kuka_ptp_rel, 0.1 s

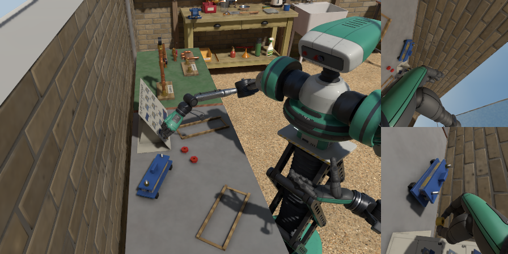R joints -25 50 29 104 59 -47 -53, 428 -541 139, 32 -47 -82, 84 55 1, 6, tips 15 32 124, 15 62 125, 6 45 63, -10 43 56, -22 42 51. L joints -9 32 20 124 130 -55 92, 394 209 448, 8 -64 77, -62 57 54, 96, tips 15 12 123, 21 -106 124, 4 -106 125, -13 -107 122, -28 -104 102. Torso joints 384. Base. Camera 1022 481 1028, -48 -66 -58, -80 60 -2

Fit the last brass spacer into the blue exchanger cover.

R: PTP_REL {A1 3.83, A2 1.15, A3 -4.45, A4 -1.19, A5 -0.08, A6 0.44, A7 0.47}
R: GRIP(0.0)
